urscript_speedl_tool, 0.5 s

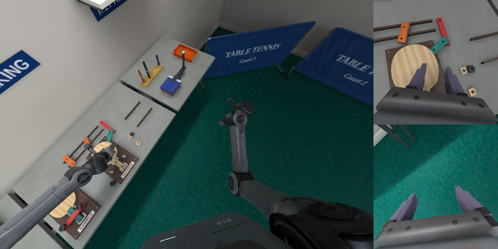R 269 769 334, -13 98 14, 81 2 58, 94. L -484 770 142, -34 78 52, 84 1 55, 46. Base. Camera 864, 0 93 36, 100 0 0

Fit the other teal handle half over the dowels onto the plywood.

speedl(in_tool([0.000, 0.000, 0.000, 0.00, 0.00, 0.00]), a=5) # right
rq_move(0) # right
speedl(in_tool([0.112, 0.013, 0.096, -0.44, -0.03, 0.57]), a=5) # left
rq_move(131) # left
set_base([0.000, 0.000, 0.000])
